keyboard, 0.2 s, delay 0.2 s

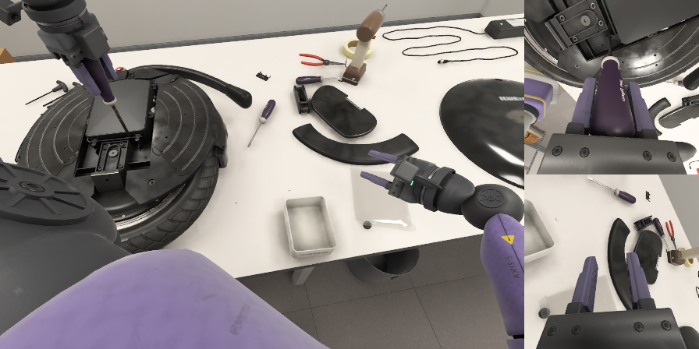R 202 397 278, -58 43 69, 29 -68 67, 30. L -267 280 370, 0 100 0, 38 0 92, 32. Camera 570, 0 84 55, 100 0 0

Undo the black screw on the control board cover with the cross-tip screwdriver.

L> r3 w1 x31
